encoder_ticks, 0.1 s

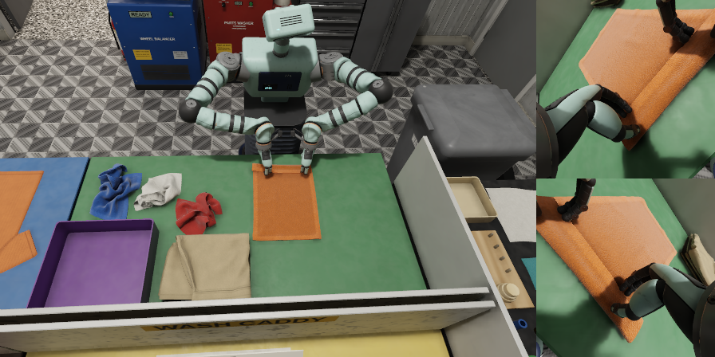R joints 93 51 -83 119 87 -91 113, 465 -67 825, -23 -3 -97, 96 12 -24, 25, tips 13 21 104, 18 58 105, 3 58 105. L joints 114 54 -109 122 83 -67 113, 465 96 824, -24 3 -97, -96 11 24, 24, tips 13 -21 104, 18 -57 105, 4 -58 105. Torso joints 163. Base. Camera 1321 -165 1953, -58 7 -81, 6 100 5
3111,2627,1102,3404,3041,1017,3338,25,13,21,104,18,58,105,3,58,105,3342,2667,813,3432,2996,1284,3330,24,13,-21,104,18,-57,105,4,-58,105,163,0,0,2048

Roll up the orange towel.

3114,2627,1104,3396,3068,1020,3324,33,13,16,104,18,63,105,3,63,105,3347,2665,813,3423,3031,1286,3306,33,13,-16,104,18,-62,105,4,-63,105,163,0,0,2048
